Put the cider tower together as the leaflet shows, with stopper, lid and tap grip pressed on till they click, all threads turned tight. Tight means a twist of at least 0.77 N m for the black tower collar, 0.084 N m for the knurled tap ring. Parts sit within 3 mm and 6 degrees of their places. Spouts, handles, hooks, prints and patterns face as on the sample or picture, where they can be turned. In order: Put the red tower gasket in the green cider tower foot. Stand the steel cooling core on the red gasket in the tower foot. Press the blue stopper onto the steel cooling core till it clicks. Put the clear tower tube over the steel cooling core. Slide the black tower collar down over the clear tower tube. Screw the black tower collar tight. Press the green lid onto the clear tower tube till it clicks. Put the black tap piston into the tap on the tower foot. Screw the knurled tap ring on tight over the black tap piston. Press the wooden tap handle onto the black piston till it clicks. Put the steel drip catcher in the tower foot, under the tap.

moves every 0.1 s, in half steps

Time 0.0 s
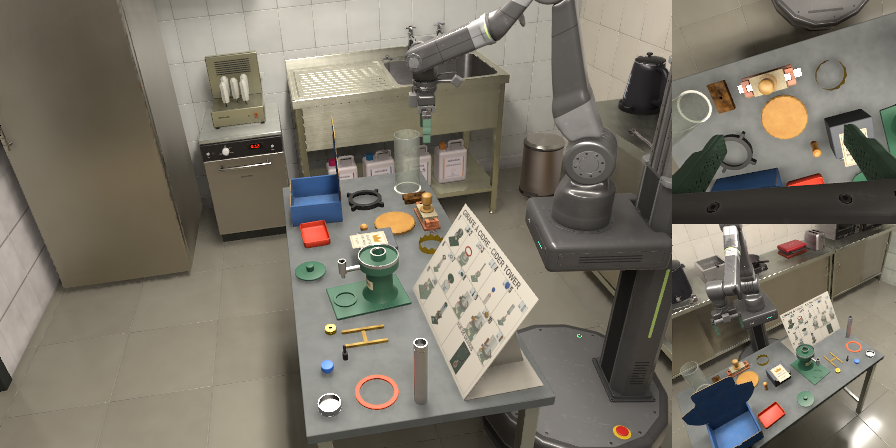C531 R552659629500600500494500400110e616552582

R501498499
B499503500
B498510500
B496519500
B494529500
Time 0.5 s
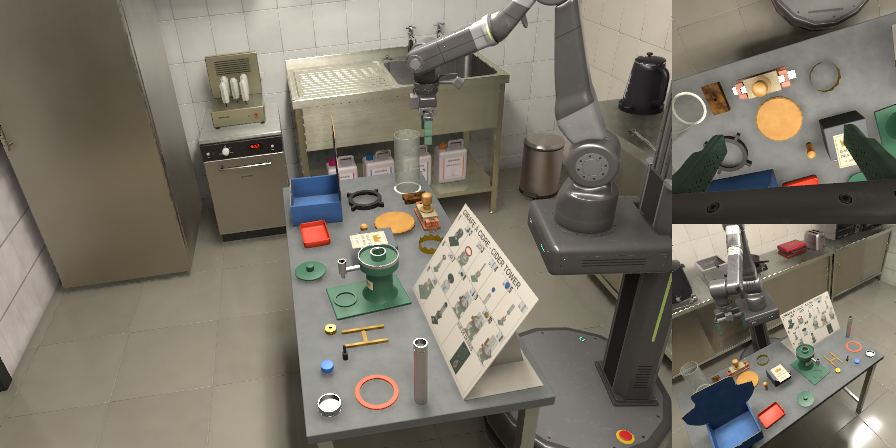C531 R553659623500600500494500400110e617552578

B492538500
B490546500
B488553500
B487558500
B486562500
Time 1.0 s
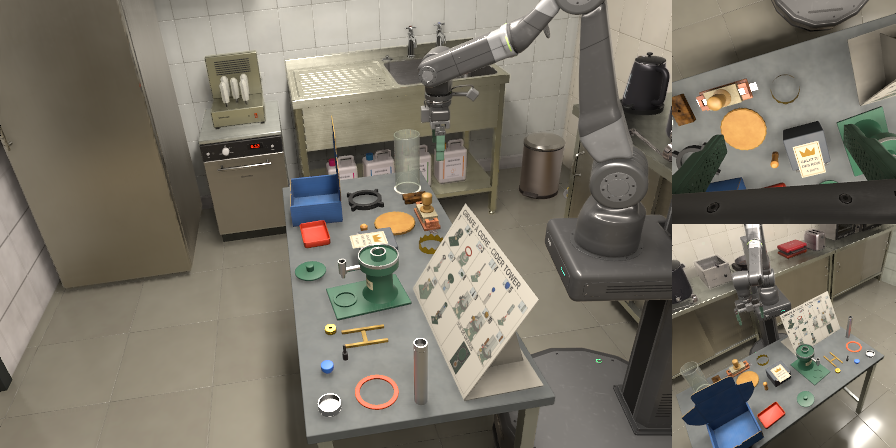C531 R557658598500600500494500400110e621552552

B486565500
B486567500
B486566500
B486565500
B486562500
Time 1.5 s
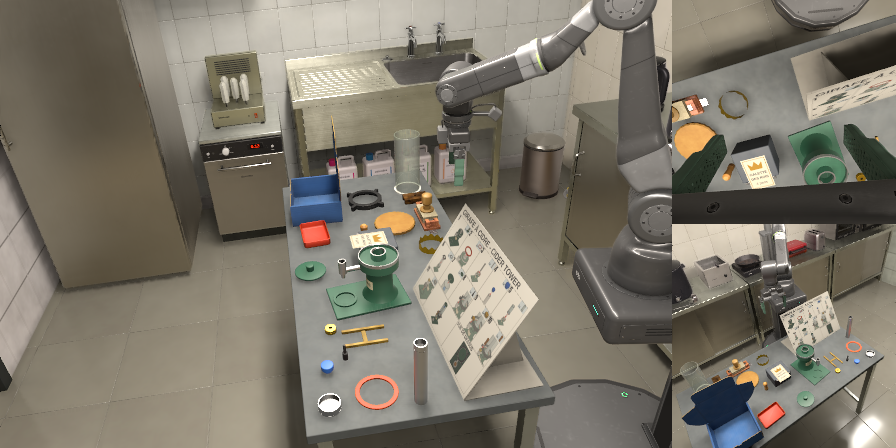C531 R563658559500600500494500400110e627552516

B487558500
B488552500
B490545500
B492537500
B494529500
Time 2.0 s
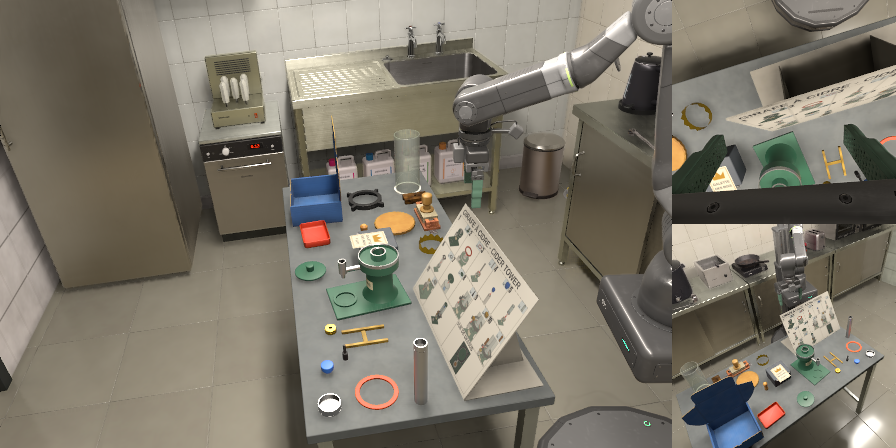C531 R567658535500600500494500400110e631552488

B496520500
B498510500
B499504498
B500504495
B500509491
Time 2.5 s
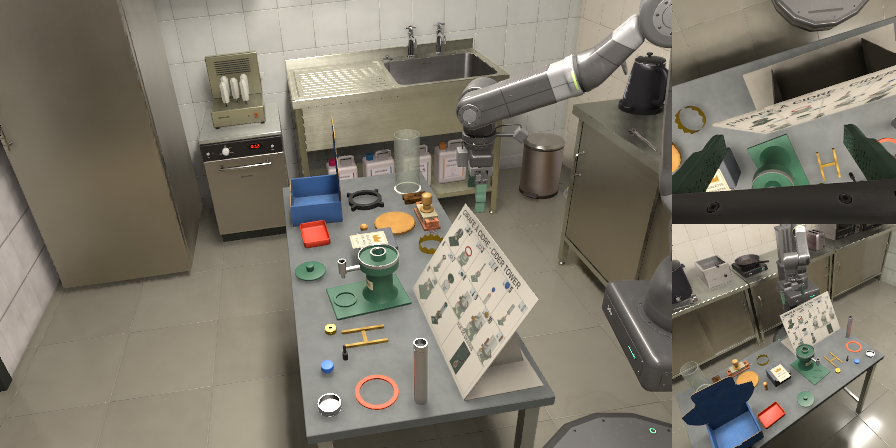C531 R569659530500600500493500400110e632552482

B500516486
B500522481
B500526476
B500530472
B501535468
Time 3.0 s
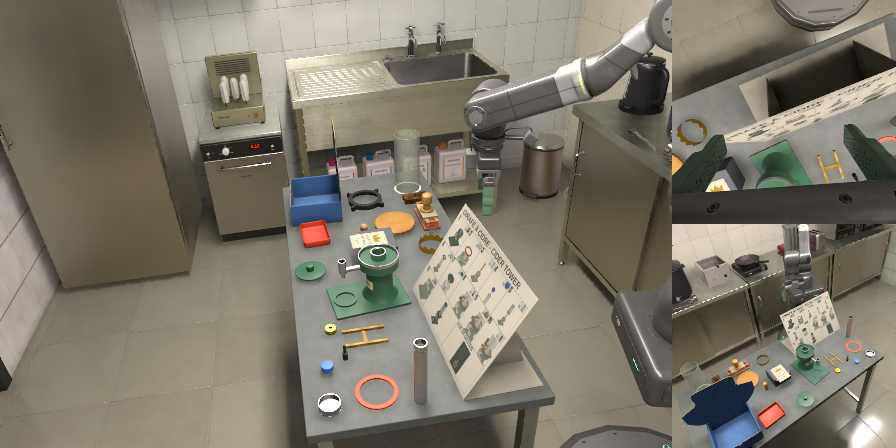C531 R573658526500600500485500401110e633552474

B501539464
B501543460
B501548456
B502552452
B502555449
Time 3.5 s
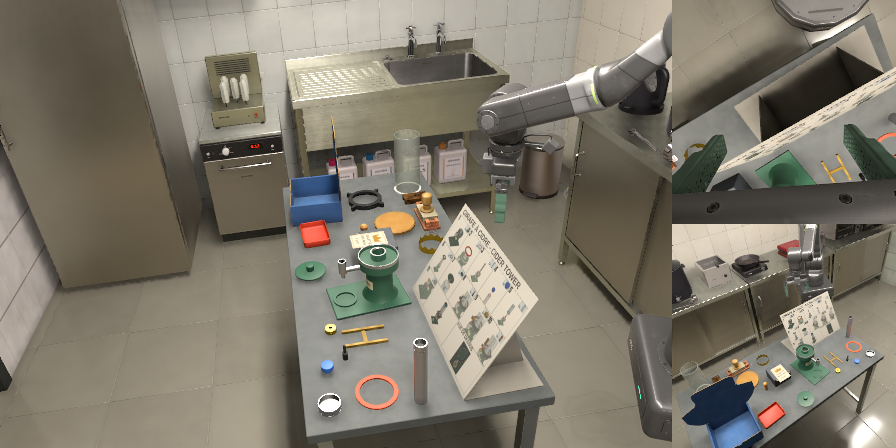C531 R581658516500600500469500405110e631552457

B502558446
B502561443
B503564440
B503567438
B503569436
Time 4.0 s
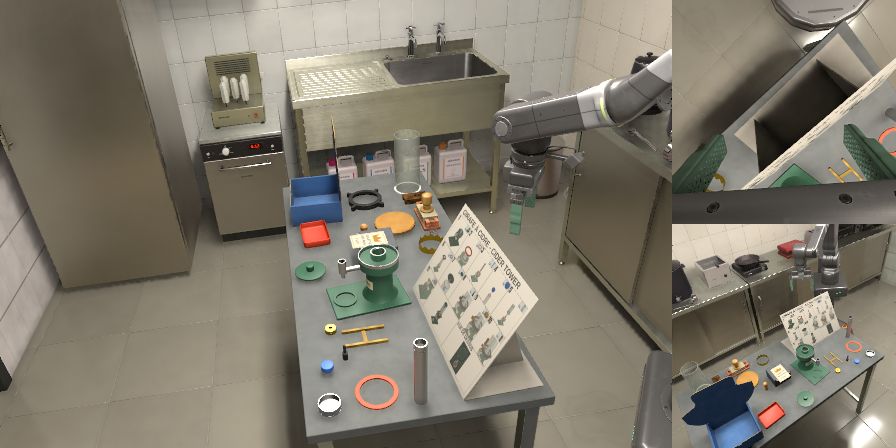C531 R588658504500600500450500413110e625552434

B503571435
B503572433
B504573432
B504574431
B504575431
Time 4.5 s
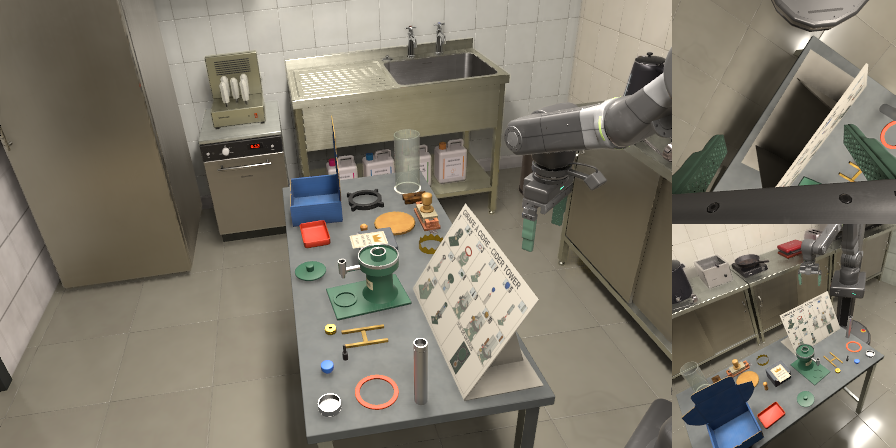C531 R594658485500600500428500430110e611552410

B503575431
B504575431
B504574431
B504573432
B503571434
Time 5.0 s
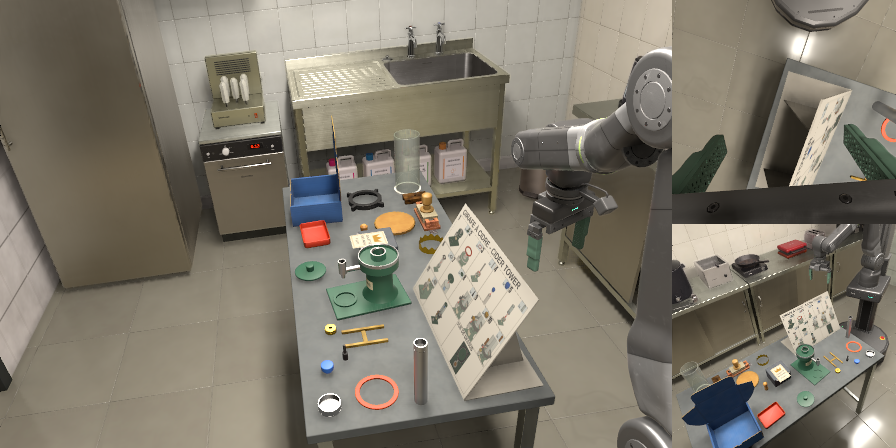C531 R594658468500600500414500449110e591552389

B503570435
B503568437
B503566439
B503563441
B502560444
